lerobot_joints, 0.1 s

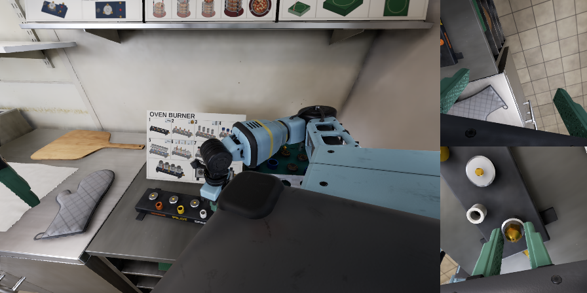R joints 89 79 -85 136 78 -84 -132, 313 -330 67, 0 0 -100, 18 -98 0, 28. L joints 142 16 -100 90 -57 91 -108, 431 31 341, 0 0 -100, 0 100 0, 110. Torso joints 474. Base. Head -55 36. Camera 117 -72 540, 46 -66 -59, -82 -57 0
{"right_j1.pos": 88.6, "right_j2.pos": 78.8, "right_j3.pos": -84.8, "right_j4.pos": 136.4, "right_j5.pos": 78.0, "right_j6.pos": -83.7, "right_j7.pos": -132.4, "right_grip.pos": 25, "left_j1.pos": 142.2, "left_j2.pos": 15.8, "left_j3.pos": -99.5, "left_j4.pos": 90.0, "left_j5.pos": -56.8, "left_j6.pos": 90.9, "left_j7.pos": -108.4, "left_grip.pos": 100, "t1.pos": 473.8, "forward.pos": 0.0, "left.pos": 0.0, "turn_left.pos": 0.0, "pan.pos": -55.0, "tilt.pos": 36.0}

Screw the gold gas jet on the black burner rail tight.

{"right_j1.pos": 88.6, "right_j2.pos": 78.8, "right_j3.pos": -84.7, "right_j4.pos": 136.4, "right_j5.pos": 77.9, "right_j6.pos": -83.7, "right_j7.pos": -132.4, "right_grip.pos": 0, "left_j1.pos": 142.2, "left_j2.pos": 15.8, "left_j3.pos": -99.5, "left_j4.pos": 90.0, "left_j5.pos": -56.8, "left_j6.pos": 90.9, "left_j7.pos": -108.3, "left_grip.pos": 100, "t1.pos": 473.8, "forward.pos": -0.1, "left.pos": 0.2, "turn_left.pos": 0.0, "pan.pos": -54.9, "tilt.pos": 36.0}
